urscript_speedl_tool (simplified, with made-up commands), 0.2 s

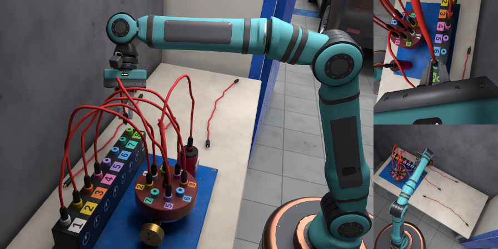R -130 495 756, 5 86 -51, -99 0 -10, 15. Base. Camera 704, 4 56 83, 100 -7 0

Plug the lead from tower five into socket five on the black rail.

speedl(in_tool([0.095, 0.109, 0.139, 0.10, 0.41, -0.15]), a=5)
rq_move(255)
set_base([0.000, 0.000, 0.00])
